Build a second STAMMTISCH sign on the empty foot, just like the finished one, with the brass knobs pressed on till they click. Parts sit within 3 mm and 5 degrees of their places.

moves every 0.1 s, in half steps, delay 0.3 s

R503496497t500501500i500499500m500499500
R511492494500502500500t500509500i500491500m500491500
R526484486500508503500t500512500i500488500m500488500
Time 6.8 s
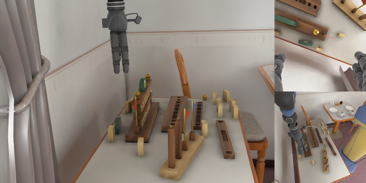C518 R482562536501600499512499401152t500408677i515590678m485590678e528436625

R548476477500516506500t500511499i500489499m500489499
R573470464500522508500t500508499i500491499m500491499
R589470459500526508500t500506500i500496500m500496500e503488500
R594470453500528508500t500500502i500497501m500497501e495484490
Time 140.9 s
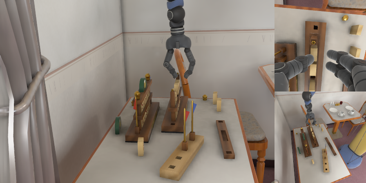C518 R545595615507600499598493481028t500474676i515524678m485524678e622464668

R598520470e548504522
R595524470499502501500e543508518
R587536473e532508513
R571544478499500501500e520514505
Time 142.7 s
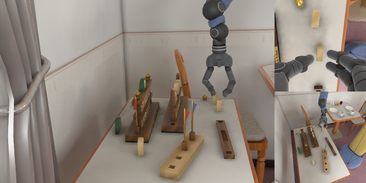C518 R586614603503600499598497478028t500474676i515524678m485524678e638470676

R501508499501498501500
R503518500
R504530498
R501534499
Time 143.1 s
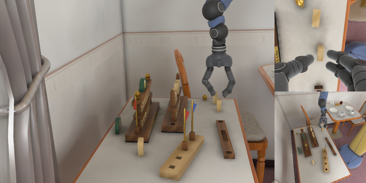C518 R586615602503600499598497478028t500474676i515524678m485524678e638470676

R501528499
R501518499
R501506499
hold
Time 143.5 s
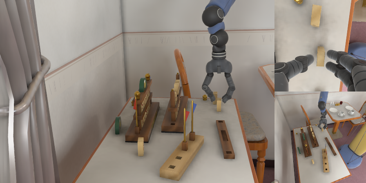C518 R586622603503600500598497479028t500474676i515524678m485524678e635472674

hold
Rt500504500i500495500m500495500
hold
Ri500495500
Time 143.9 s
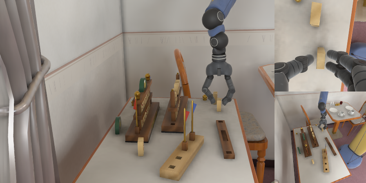C518 R586624603503600500598497479028t500474676i515524678m485524678e635473674

Rt500504500i500495500m500495500
Ri500495500m500495500
Rt500504500i500495500m500495500
Rt500501499i500498499m500498499
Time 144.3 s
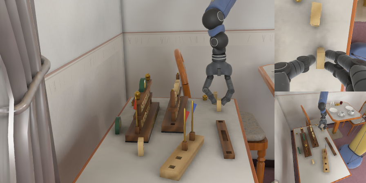C518 R586624603502600500598497479020t500478676i515520678m485520678e635473674

Rt500507497i500495497m500495497
Rt500513495i500491496m500491496
Rt500515494i500489496m500489496
R501488499
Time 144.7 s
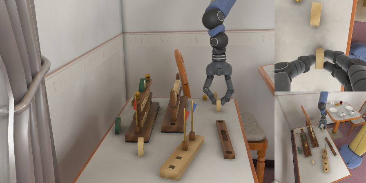C518 R586624603502600500598498479015t500479676i515517678m485517678e635473674

R501470499
R494444497
R484418494e516468512
R470406491500498500500
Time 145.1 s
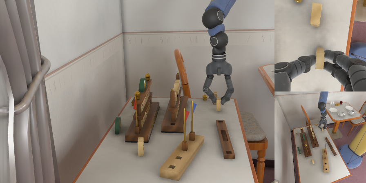C518 R586623603502600500598497479013t500481676i515516678m485516677e635473674

R450408487
R436418485
R421426482
R414434481
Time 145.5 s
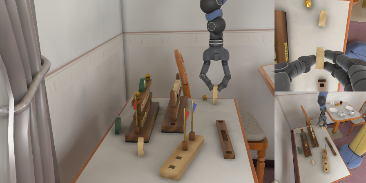C518 R581605602502600499598498480013t500481676i515516678m485516677e638468676

R411440479e439480472
R413450480501498501500
R411460481
R420482481
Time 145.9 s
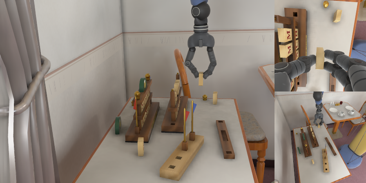C518 R563590598502600499598498480013t500481676i515516678m485516677e630464672

R431510483
R448534488
R467552492
R484552494e478520483
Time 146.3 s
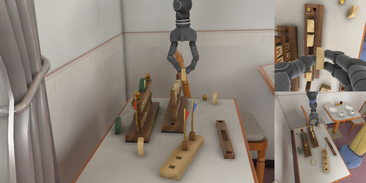C518 R544585594502600499598498481013t500481676i515516678m485516677e617461665

R496540496e488516489
R501522499e496510496
Re501506501
hold
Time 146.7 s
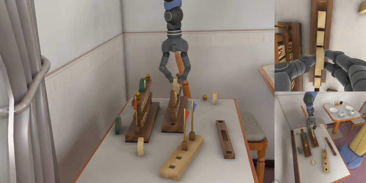C518 R537596593502600500598498481013t500481676i515516678m485516677e609465659

hold
hold
R503498497
hold
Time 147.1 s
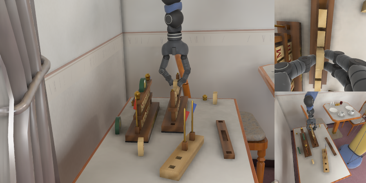C518 R537598593502600500598498481013t500481676i515516678m485516677e608466659

R504498498
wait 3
R501498499500500497500
R499502499500500494500
R496506499498502493500
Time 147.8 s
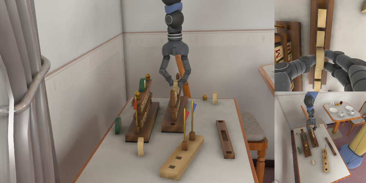C518 R537598593502600500598498481013t500481676i515516678m485516677e608466659

R499508499
R501506499
R503504500
R503504500
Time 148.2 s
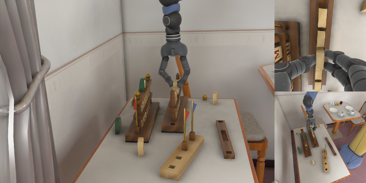C518 R537599593505600499598495480013t500481676i515516678m485516677e606466657

R503506497
R503506497
R501506499
R503506500
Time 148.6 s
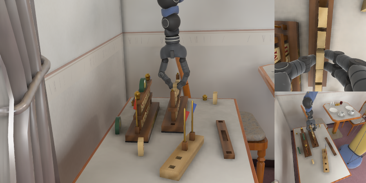C518 R537601593506600499598494480013t500481676i515516678m485516677e606467657

R504506498
R504504498
R504502498
hold
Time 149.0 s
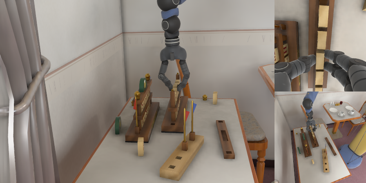C518 R537603593506600499598494480013t500481676i515516678m485516677e605468657

hold
Rt500511496i500491497m500491497
Rt500504499i500497499m500497499
Rt500499500i500501500m500501500
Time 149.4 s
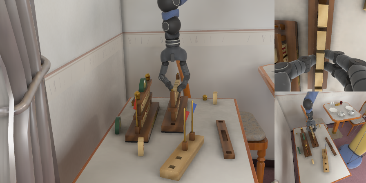C518 R537604593505600499598494480013t500481676i515516678m485517678e605469656

Rt500498500i500502500m500502500
Rt500497500i500503500m500503500
Rt500496500i500504500m500504500
Rt500488500i500512500m500512500
Rt500488500i500513500m500513500
Ri500511500
Rt500496501
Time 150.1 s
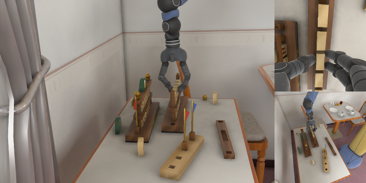C518 R537605593506600499598494480020t500478676i515520678m485520678e605469656

R503494497
R503480497m500501500
R503464497
R508448488
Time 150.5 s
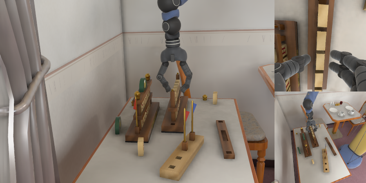C518 R537605593506600499598494480044t500466676i515533678m485532678e605469657

R514438472
R526452451500498500500e490484493
R538476432e482494487
R544500419501496499500e475508480
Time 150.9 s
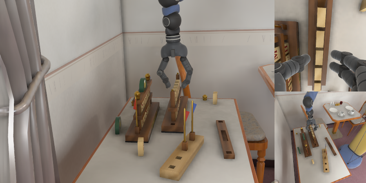C518 R538598592505600499598495480046t500465677i515533678m485533678e607467658

R550518413500496500500e471514476
R551526411
R550526413500498500500
R550524413500496500500
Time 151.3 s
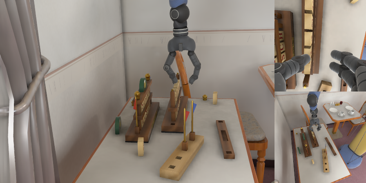C518 R545593579505600499598495482046t500465677i515533678m485533678e604465655

R551526411
R551526411499496501500e460526455
R551528411e458526451
R548526411499498501500
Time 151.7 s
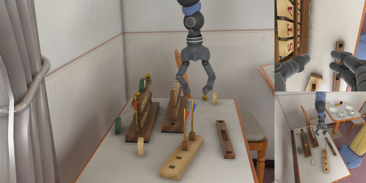C518 R555599560505600500599495484046t500465677i515533678m485533678e595469648

R548528414500498500500
R542528427500498500500
R536532443500498500500
R523530466499498501500
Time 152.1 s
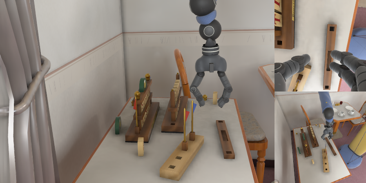C518 R565604543504600500599496485046t500465677i515533678m485533678e585476636

R511526485
R504514496
Re500496500
hold
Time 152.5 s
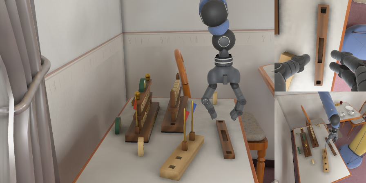C518 R573612529504600500599496487046t500465677i515533678m485533678e579483626

hold
hold
hold
R500496500
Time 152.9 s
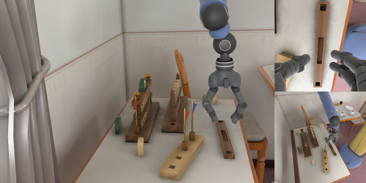C518 R574614528503600499599496487046t500465677i515533678m485533678e578483625

R500496500
hold
hold
R501510499
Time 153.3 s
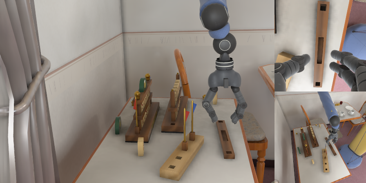C518 R573614528504600499599496487046t500465677i515533678m485533678e579483626

R504524498
R506538497
R506548497500502500500
R504550498
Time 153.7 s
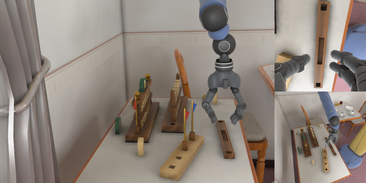C518 R573616528504600499599496487046t500465677i515533678m485533678e579484626

R503544500
R501532499
R504522498
hold
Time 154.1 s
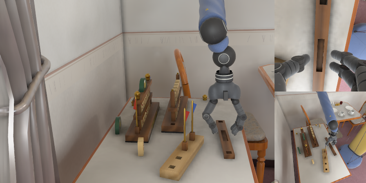C518 R574627528504600500599496486046t500465677i515533678m485533678e579490624

R500500497
hold
hold
Rt500499500
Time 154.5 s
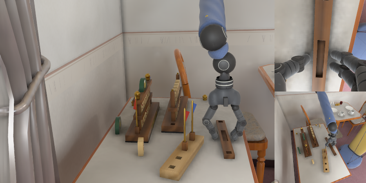C518 R574631528504600499599496486045t500466677i515533678m485533678e580494623

hold
Rt500505500i500495500m500495500
hold
Rt500505500
Rt500505500i500495500m500495500
Rt500505500i500495500
Rt500505500m500495500
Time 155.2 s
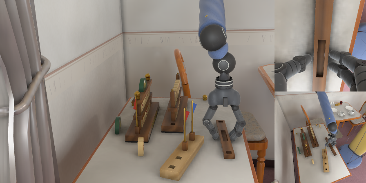C518 R574631528504600499599496486037t500470677i515530678m485529678e580494623

Rt500501500i500499500m500499500
Rt500511496i500492498m500492498
Rt500522491i500484494m500484494
Rt500529487i500478492m500478492
R503488500
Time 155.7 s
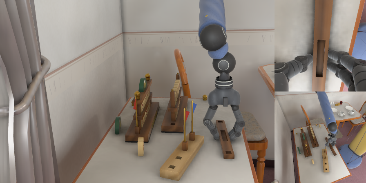C518 R574631528503600499599496486031t500473677i515526678m485526678e580494623

R503470500i500478492m500478492
R501444499e498466511
R503418497e496452513
R503402500e499444518
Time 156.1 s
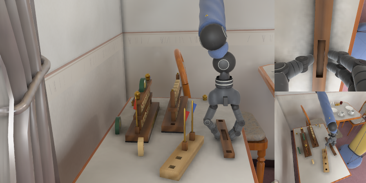C518 R574630528504600499599496486028t500475676i515525678m485525678e580494623

R500396506e504442522
R494400516e510442528
R486406530e520442540
R478418551501502499500e534448552
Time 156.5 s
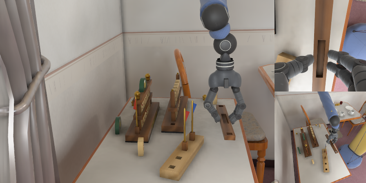C518 R574612529503600499599497486028t500475676i515525678m485525678e579484626

R471432568e545456560
R467446578500502500500e555462567
R463460585e558468564
R462474590501504499500
